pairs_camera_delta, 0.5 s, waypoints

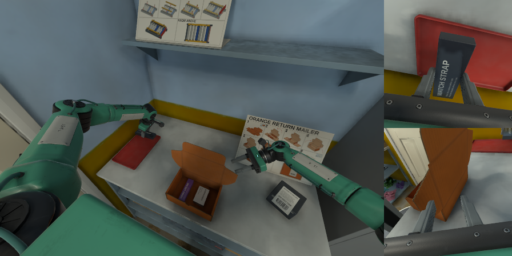R 207 180 683, -91 38 20, -10 -65 75, 45. L -313 34 968, -33 61 72, -36 63 -69, 44. Base. Camera 767, 0 -75 -66

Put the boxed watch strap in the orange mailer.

R: position x=+0 y=+0 z=+0 | L: position x=+60 y=+114 z=-149 rotation rx=-0.8 ry=+0.9 rz=+0.7 grip=-2 | base forward=+0 left=+0 turn_left=+0.0
